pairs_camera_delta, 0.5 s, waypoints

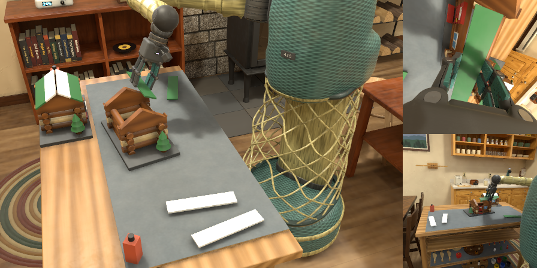R -206 -183 1424, -39 85 36, -81 -13 -57, 43. Base. Camera 851, -1 -82 -57

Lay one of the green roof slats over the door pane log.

position x=+44 y=+45 z=-30 rotation rx=-2.7 ry=-4.0 rz=+3.5 grip=-10 | base forward=+0 left=+0 turn_left=+0.0
